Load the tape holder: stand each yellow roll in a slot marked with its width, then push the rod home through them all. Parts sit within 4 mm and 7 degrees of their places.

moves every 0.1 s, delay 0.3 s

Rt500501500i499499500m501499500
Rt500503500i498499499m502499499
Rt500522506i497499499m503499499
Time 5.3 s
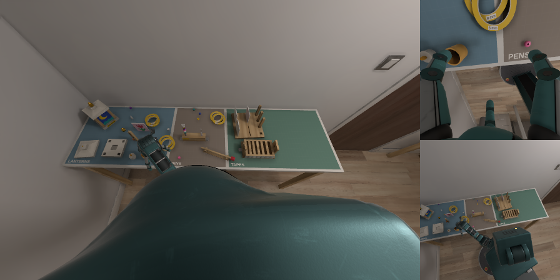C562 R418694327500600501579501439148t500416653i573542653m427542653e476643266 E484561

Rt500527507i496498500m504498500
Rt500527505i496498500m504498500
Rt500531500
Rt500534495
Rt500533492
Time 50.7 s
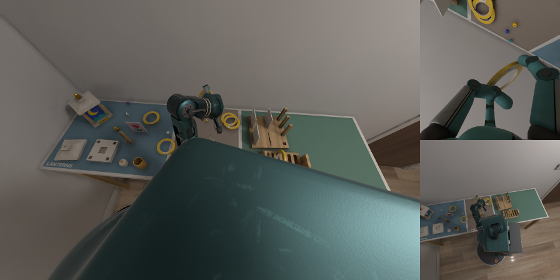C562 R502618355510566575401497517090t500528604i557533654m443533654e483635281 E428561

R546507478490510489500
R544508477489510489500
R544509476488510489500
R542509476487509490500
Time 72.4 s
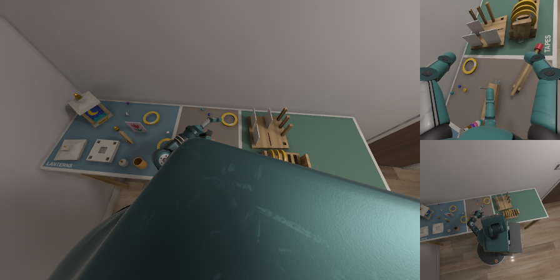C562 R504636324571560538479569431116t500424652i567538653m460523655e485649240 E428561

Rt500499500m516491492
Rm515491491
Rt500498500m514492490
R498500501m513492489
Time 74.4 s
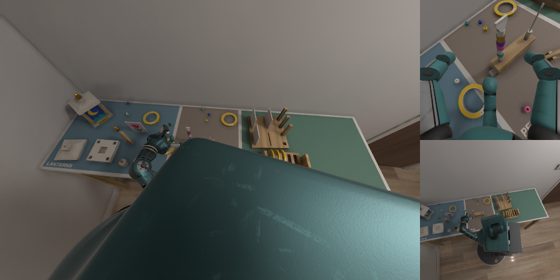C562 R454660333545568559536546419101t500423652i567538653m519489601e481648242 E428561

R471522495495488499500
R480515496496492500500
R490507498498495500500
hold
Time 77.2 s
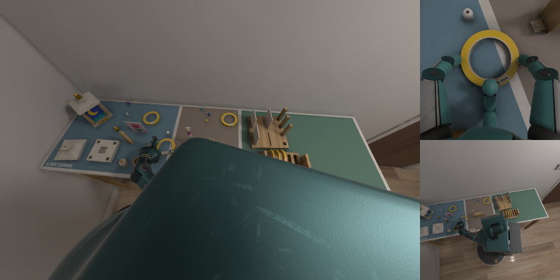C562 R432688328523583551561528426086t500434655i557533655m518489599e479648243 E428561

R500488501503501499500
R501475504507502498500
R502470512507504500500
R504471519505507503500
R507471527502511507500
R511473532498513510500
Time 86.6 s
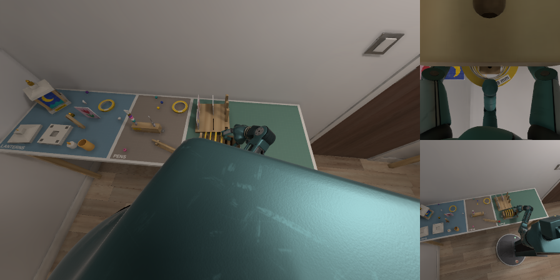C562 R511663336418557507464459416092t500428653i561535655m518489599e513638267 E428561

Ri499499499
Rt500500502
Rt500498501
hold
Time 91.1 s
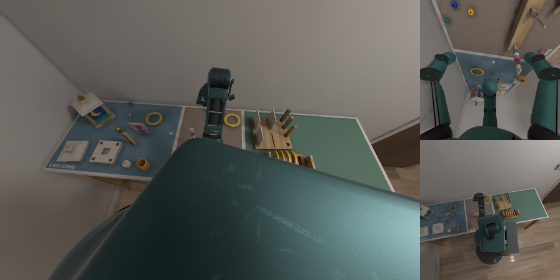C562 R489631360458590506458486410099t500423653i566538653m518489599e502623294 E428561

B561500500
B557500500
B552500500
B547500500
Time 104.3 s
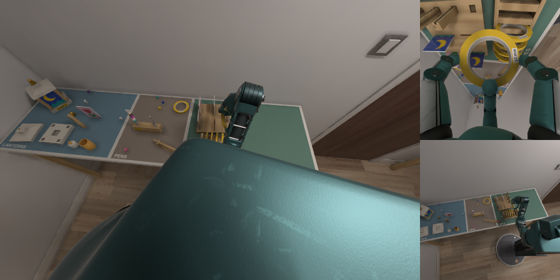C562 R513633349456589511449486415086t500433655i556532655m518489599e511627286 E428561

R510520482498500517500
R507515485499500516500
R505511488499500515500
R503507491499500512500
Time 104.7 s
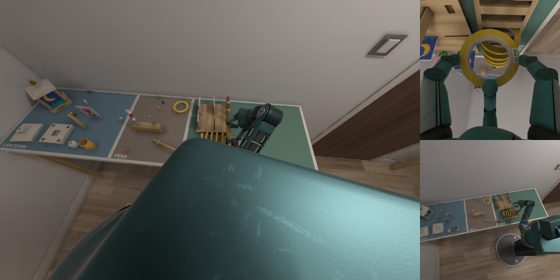C562 R518645340432573509455469416086t500433655i556532655m518489599e516632276 E428561

R502503494500500508500
hold
hold
R499500500
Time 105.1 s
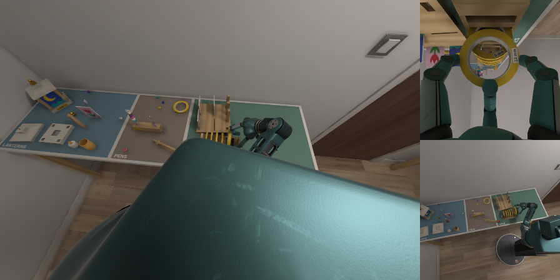C562 R520648335419558508463459417086t500433655i556532655m518489599e520634271 E428561

hold
R500500500
hold
hold
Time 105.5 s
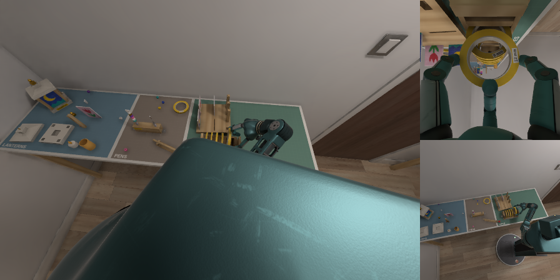C562 R520649335418557508463459416086t500433655i556532655m518489599e520634270 E428561

R499508500500499500500
R499516500
R499518500
R499516500500500499500
R499515500
R500515499
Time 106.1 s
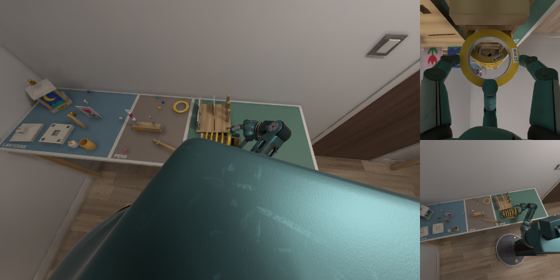C562 R520651335418557507464459416086t500433655i556532655m518489599e519635270 E428561

R500515499
R500513500
R500508500
hold
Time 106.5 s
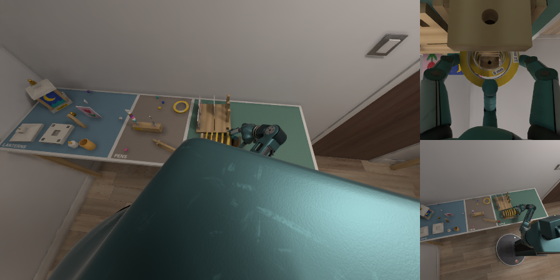C562 R520658335418557507464459416086t500433655i556532655m518489599e518636268 E428561

hold
hold
Rt500488495i507504500
Ri509505500
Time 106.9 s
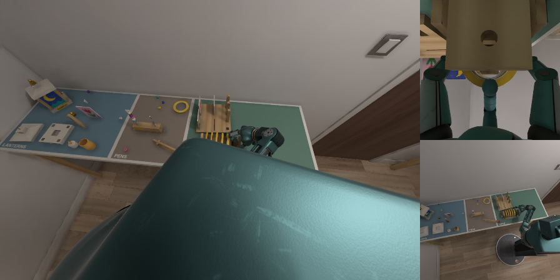C562 R520663335418557507464459416086t500433655i556532655m518489599e517637268 E428561

Rt500489495i510506499
Rt500499499i509505498
Rt500503501i504502498
Rt500502503i501500499
hold
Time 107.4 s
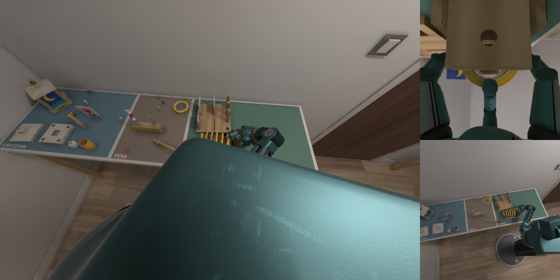C562 R520663335418557507464459416099t500422650i564537655m518489599e517637268 E428561

hold
hold
R501493500i500500499
R503484500
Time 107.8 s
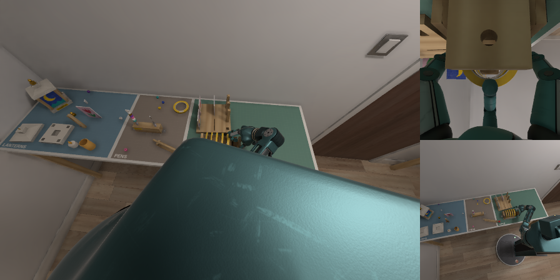C562 R520663335418557507464459416100t500423652i567539653m518489599e517637268 E428561

R505475501
R506470502500500498500
R506470505500500495500
R505473509500500492500
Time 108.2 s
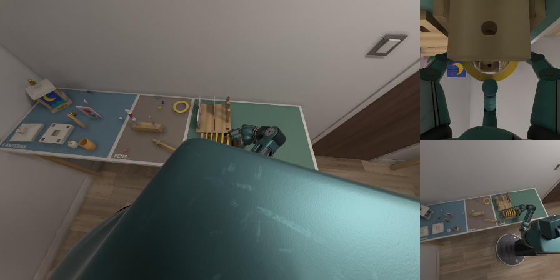C562 R520661335418557507464459416100t500423653i567538653m518489599e518636268 E428561

R504478513500500488500
R503482516500501485500
R502486517500501485500
R501488516500501486500
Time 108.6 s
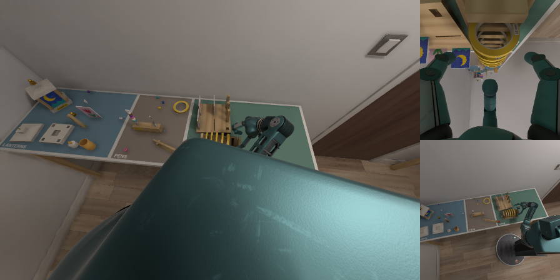C562 R523647337423563508461462416100t500423653i567539652m518489599e521632273 E428561

R501490512500501488500
R500493508500500491500
R500496505500500495500
hold
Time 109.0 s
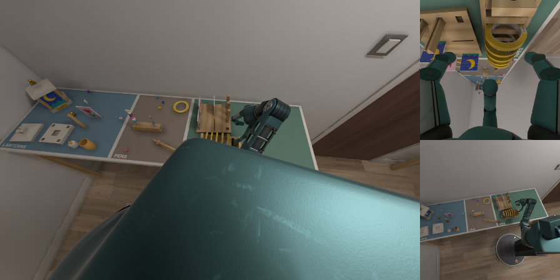C562 R525641344439579509452472417100t500423653i567539652m518489599e520628280 E428561

hold
hold
B503500500
B511500500
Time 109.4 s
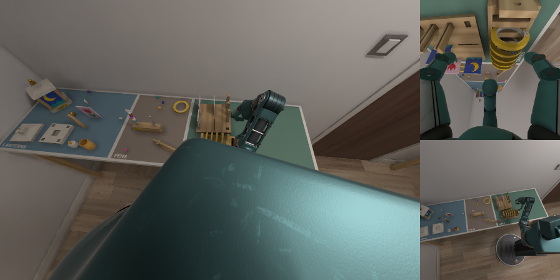C562 R525639346446584509449476417100t500423653i567539652m518489599e519627283 E428561

B522500501
B534500501
R496501501 B544500501
B552500501
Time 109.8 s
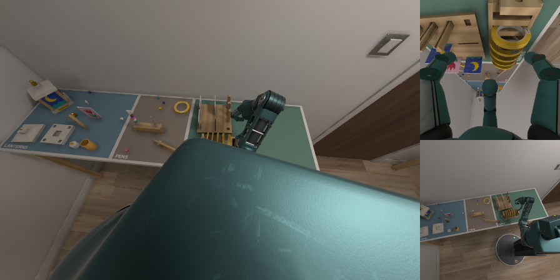C562 R524639347446583509450476417100t500423653i567539652m518489599e518627283 E428561

B558500501
B563500500
B565500500
B563500501
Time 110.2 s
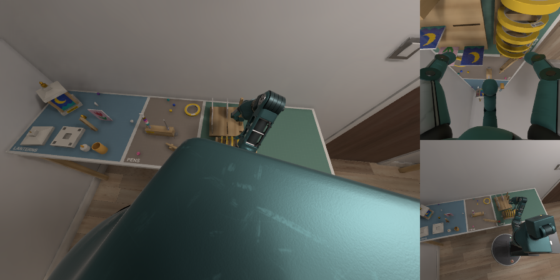C562 R525639346446584509450476417100t500423653i567539652m518489599e519627283 E428561

B560500501
B555500501
B549500501
B540500501
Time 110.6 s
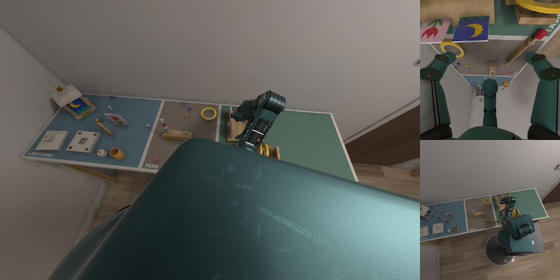C562 R525639346446584509449476417100t500423653i567539652m518489599e523627281 E428561

B529500500
B518500500
hold
hold
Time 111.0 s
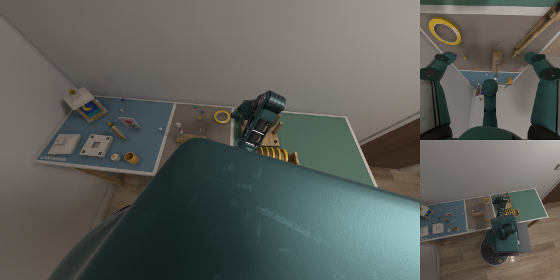C562 R525639346446584509449476417100t500423653i567539652m518489599e521627282 E428561

hold
hold
hold
R498501501500500499500
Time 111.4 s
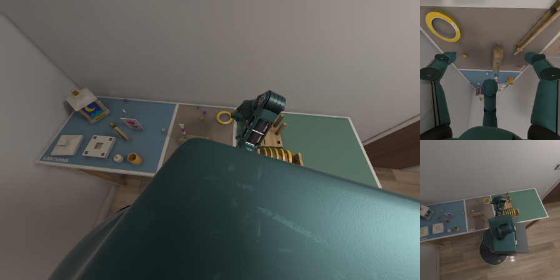C562 R525639346446584509449476417100t500423653i567539652m518489599e518627283 E428561

R499505505500499497500
R498510511500499493500
R495517521500498488500
R491523528500496484500
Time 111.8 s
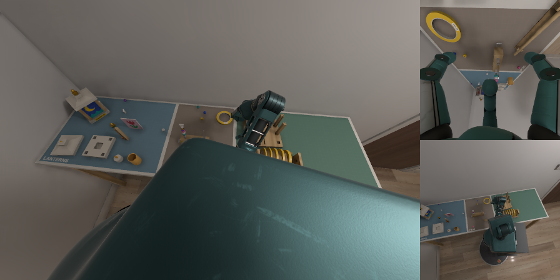C562 R525640347447584509449477417100t500423653i567539652m518489599e519627283 E428561

R488524530501495483500
R488524530501495482500
R488523528500496482500
R487522527500496482500
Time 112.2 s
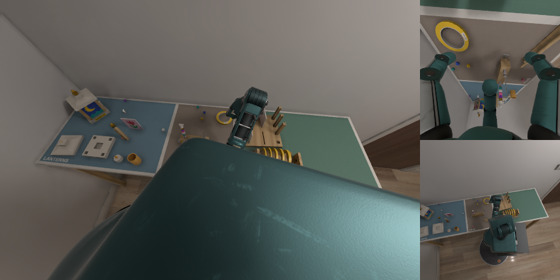C562 R523647355460592507450485415100t500423653i567539652m518489599e512627286 E428561

R487522525501496482500
R488521524501496482500
R489520521501496482500
R490518519501496482500
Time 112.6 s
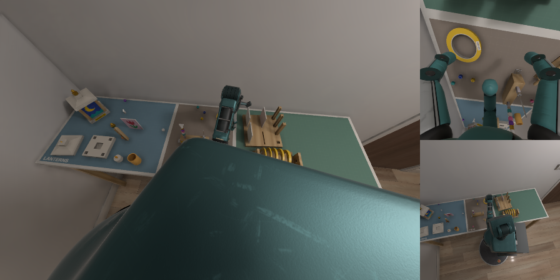C562 R518657367485599505454498411100t500423653i567539652m518489599e503626291 E428561

R492518517502496482500
R493517515502496483500
R494516512502495483500
R496514511502494483500
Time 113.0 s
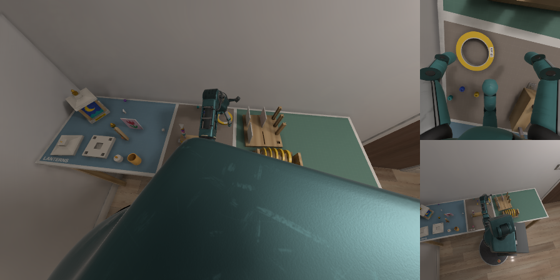C562 R514666377512599505460510409100t500423653i567539652m518489599e494625293 E428561

R497514509502494483500
R497513508502494484500
R498510506501494488500
R499506504501495492500
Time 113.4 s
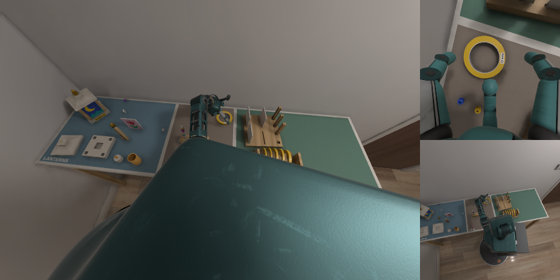C562 R513673383537592510472521406100t500423653i567539652m518489599e487625294 E428561

R500503501501498496500
hold
hold
R500500500500500500500
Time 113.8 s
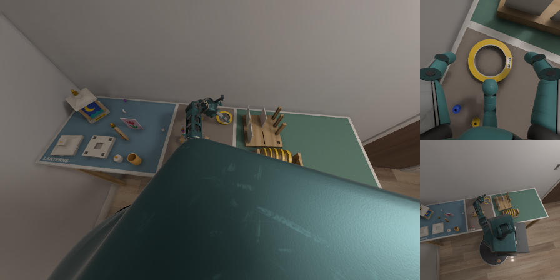C562 R512678386553583516485528405100t500423653i567539652m518489599e484624295 E428561

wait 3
R501504500499500502500
R501509500498500505500
R502514501498500507500
R502517500498500507500
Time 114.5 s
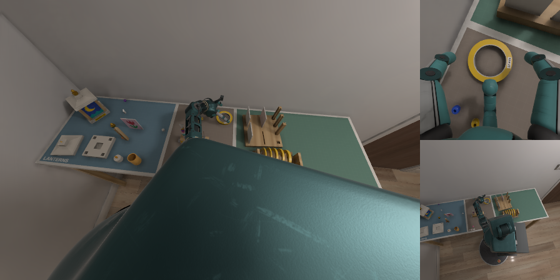C562 R512678386554583516485528405100t500423653i567539652m518489599e483624295 E428561

R501516500499500506500
R500513500499500505500
R500508500
R500503500
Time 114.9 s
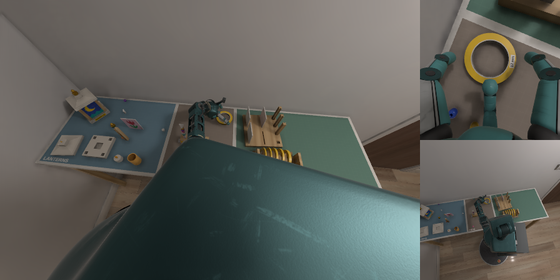C562 R513684386546588513483523404100t500423653i567539652m518489599e485622297 E428561

hold
hold
Rt500508501i488493502
Rt500515503i483490503
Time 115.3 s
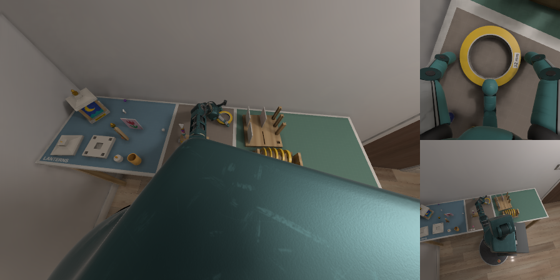C562 R513688386542590512482522404100t500423653i567539652m518489599e486620299 E428561

Rt500514502i484491502
Rt500512501i485491501
Rt500512501i482490501
Rt500513501
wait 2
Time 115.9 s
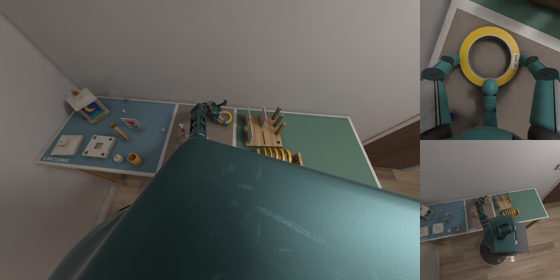C562 R513687386542590512482522404086t500433655i556533654m518489599e486620299 E428561

hold
R499489500501500497500
R497478501502500494500
R492473501503501496500
R487474500502502501500
R481478500500502507500
R475481500499502512500
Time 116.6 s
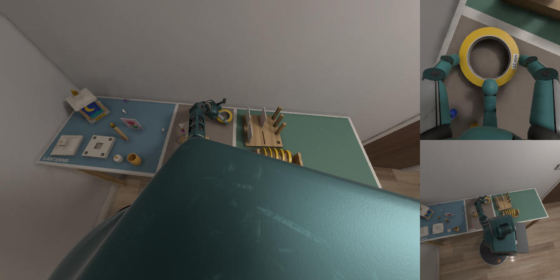C562 R512683386546588514483524404085t500433655i556532654m518489599e485622297 E428561

R471482500499503516500
R470482499499503517500
R470480497498502517500
R470479496498501517500
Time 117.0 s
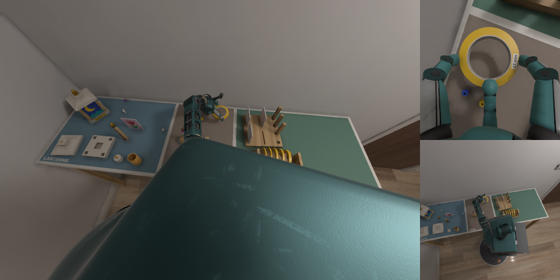C562 R504673386538591514478523405085t500432655i556532654m518489599e483623296 E428561

R470478495499501518500
R470477494499502518500
R470476493498502518500
R470476493498501517500
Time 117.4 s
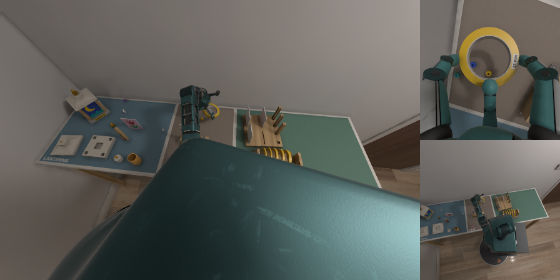C562 R490665385514598510470514406085t500433655i556532654m518489599e482622297 E428561

R471475493498501517500
R471474492499501518500
R472474492499502518500
R473474492498502517500
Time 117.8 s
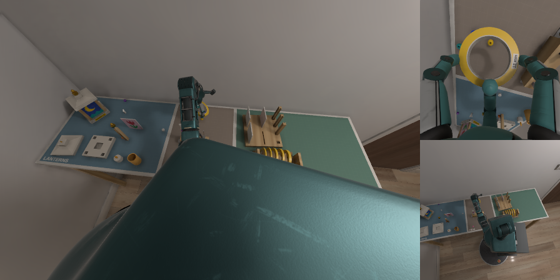C562 R477656382490599509465505406085t500433655i556532654m518489599e482620298 E428561

R473473492498501517500
R473474492499501518500
R475474493499501517500
R477476493499501515500
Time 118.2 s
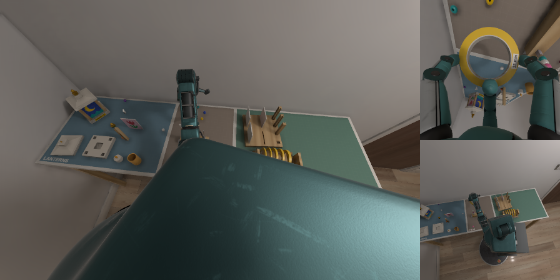C562 R462643378462592507463492407085t500433655i556532654m518489599e482619300 E428561

R481479495499500513500
R485485496499500510500
R492491498
R498497499500500502500
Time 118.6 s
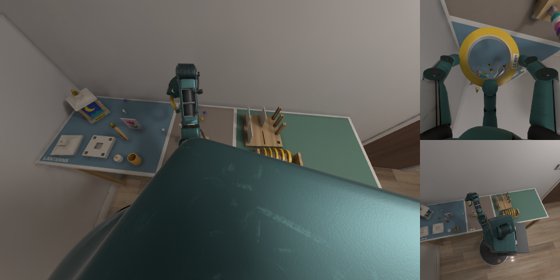C562 R450631375440580507465482408085t500433655i556532654m518489599e483618300 E428561

hold
hold
hold
B496500500
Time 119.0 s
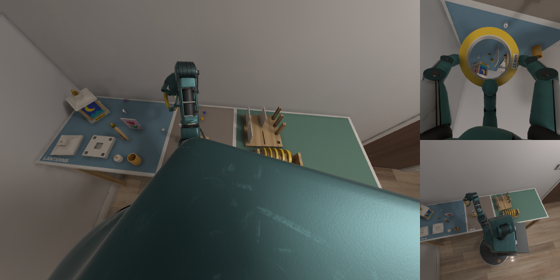C562 R446626374433574506467478408085t500432655i556532654m518489599e483618300 E428561

B490500500
B482500500
B475500499
B468500499
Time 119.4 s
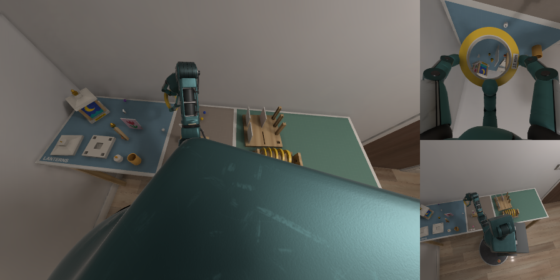C562 R446627374433574506467478408085t500432655i556532654m518489599e483618300 E428561

B462500499
B456500499
B451500498
R501499499 B446500498
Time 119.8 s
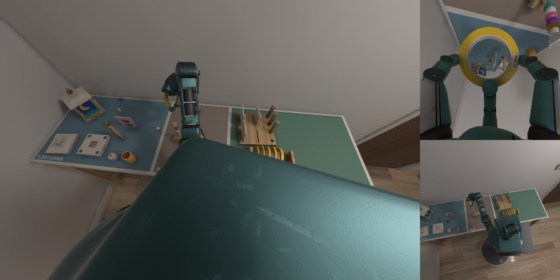C562 R446627374433574506467478408085t500432655i556532654m518489599e483618300 E428561

B441500498
B437500498
B434500498
B433500498
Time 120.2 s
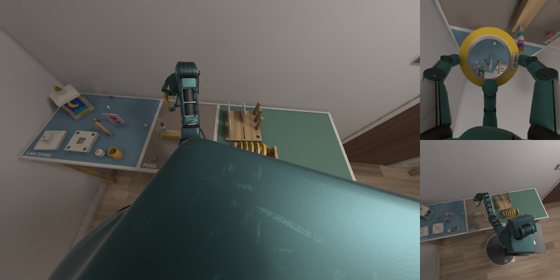C562 R446627374433574506467478408085t500432655i556532654m518489599e487618299 E428561

B431500498
B430500498
B429500498
B430500498
